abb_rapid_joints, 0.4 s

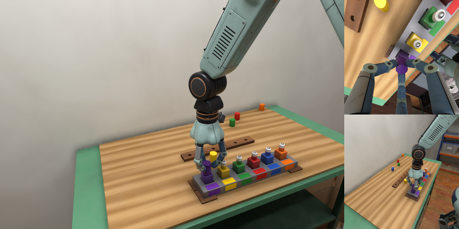R joints -21 21 123 -3 31 -160, 371 148 958, 0 0 -100, -100 -6 0, 25, tips 0 -20 146, 18 10 147, -18 10 147. Torso joints 316. Base. Camera -115 401 1376, 87 -27 -42, -33 -94 -6
MoveAbsJ [-21.5,21.4,123.4,-3.0,30.8,-159.5], vmax, fine, tool0;
g_MoveTo 24.5;
Set_thumb [0.0,-20.0,146.3];
Set_index [17.5,10.0,147.0];
Set_middle [-17.8,10.3,146.8];
Set_torso [316.4];
Set_base [0.0,0.0,0.0];

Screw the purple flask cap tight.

MoveAbsJ [-21.4,21.4,123.7,-2.8,30.1,-115.9], vmax, fine, tool0;
g_MoveTo 6.0;
Set_thumb [0.0,-4.6,138.7];
Set_index [-4.0,-1.7,133.8];
Set_middle [2.1,-1.3,134.7];
Set_base [0.0,0.2,0.0];
